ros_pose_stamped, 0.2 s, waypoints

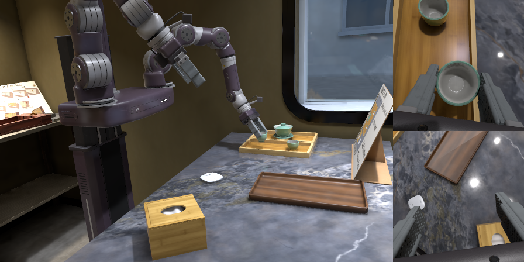R 418 -178 417, 43 39 -81, 67 -74 -1, 94. L 430 436 89, 60 -10 -80, -16 -99 1, 52. Base. Camera 823 -949 503, -45 85 -26, 89 45 -8
right_pose: {position: {x: 0.4181, y: -0.1780, z: 0.4167}, orientation: {x: -0.888, y: -0.343, z: -0.284, w: 0.113}}
right_gripper: {position: 0.0940}
left_pose: {position: {x: 0.4304, y: 0.4359, z: 0.0894}, orientation: {x: 0.945, y: -0.076, z: 0.318, w: 0.029}}
left_gripper: {position: 0.0522}
base: {forward: 0.0000, left: 0.0000, turn_left: 0.000}

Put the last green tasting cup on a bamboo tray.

right_pose: {position: {x: 0.4182, y: -0.1778, z: 0.4166}, orientation: {x: -0.888, y: -0.343, z: -0.284, w: 0.112}}
left_pose: {position: {x: 0.4116, y: 0.4743, z: 0.0901}, orientation: {x: 0.948, y: -0.050, z: 0.315, w: 0.019}}
left_gripper: {position: 0.0424}
base: {forward: -0.0001, left: 0.0001, turn_left: 0.000}
